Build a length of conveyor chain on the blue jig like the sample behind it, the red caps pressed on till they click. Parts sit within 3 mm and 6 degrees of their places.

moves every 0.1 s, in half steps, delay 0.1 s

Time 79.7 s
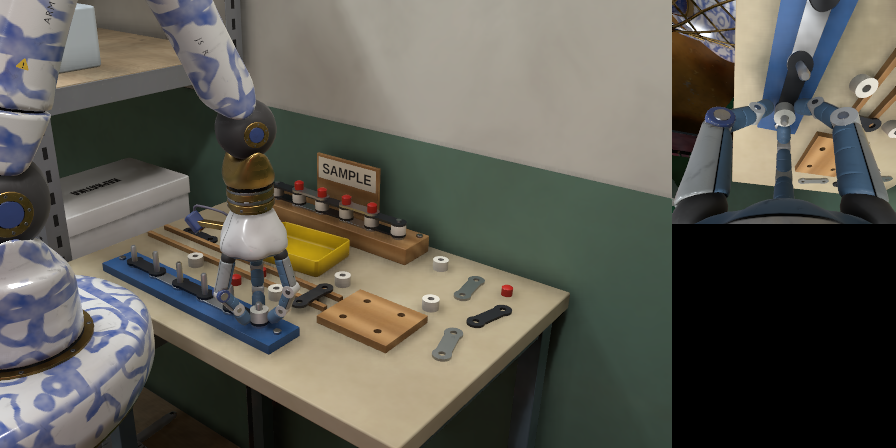C524 R476624461502600498581499559030t500477646i520511646m480511647e438491444

R500480500
R500462500t500497500i502501500m498502500
R507448502
R521444505500504500500m498501500
R553458517501512501500i501501500
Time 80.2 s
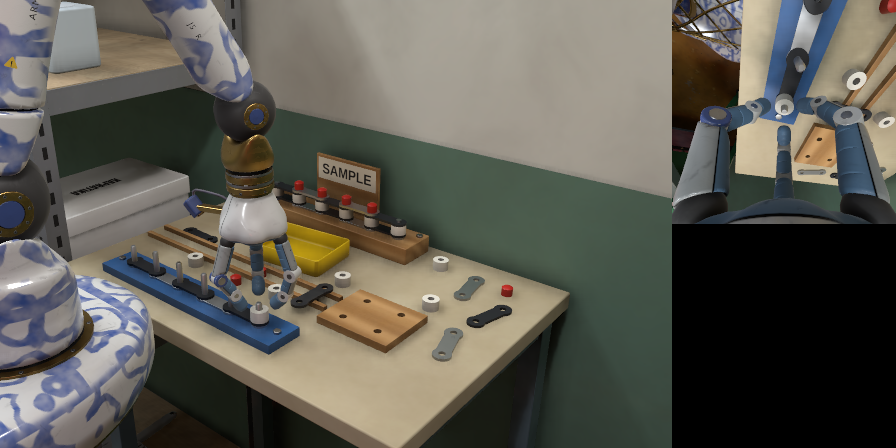C524 R476617461502600499581499559036t500474646i523513646m478513647e432488439

R584478526501522501500
R600494533500528503500
R603502533500528500500
R606508533501528499500
R606510533503530500500
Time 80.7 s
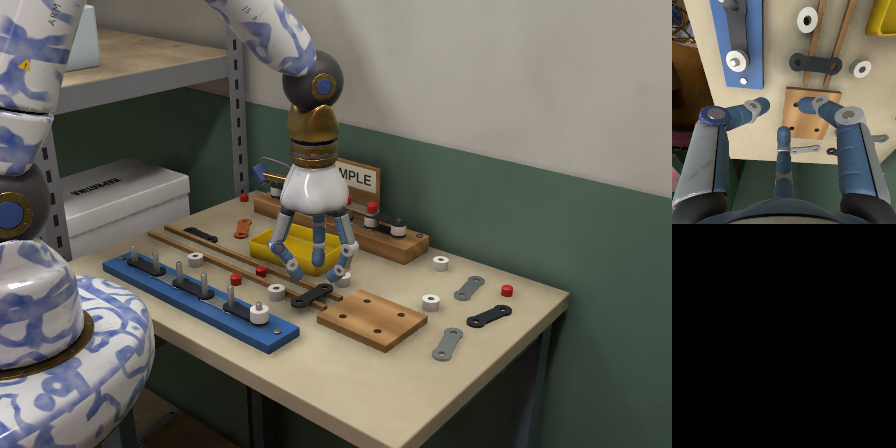C524 R498611468500600499591500542038t500473646i524513646m477513647e442493445

R606510533503530500500
R606510533501530499500
R599512531501526499500
R587518527501520499500
R563522518503512497500
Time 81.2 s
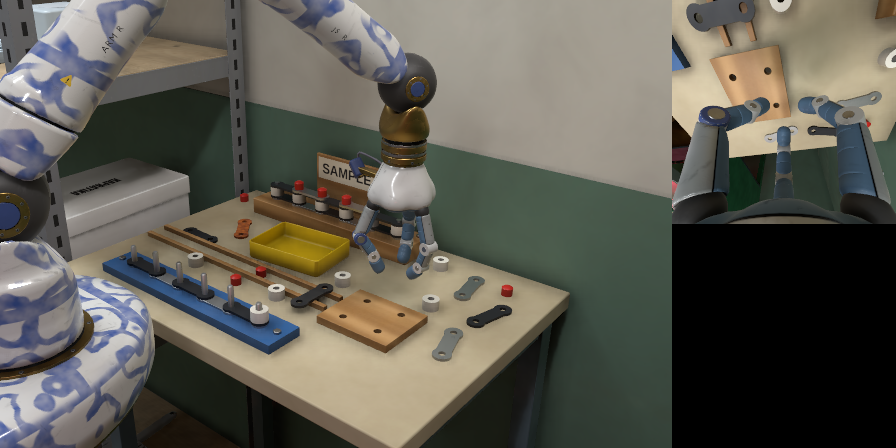C524 R526614476499600499599501516038t500473646i524514646m477513647e461507456

R541522512
R520516507
R507510502
hold
hold
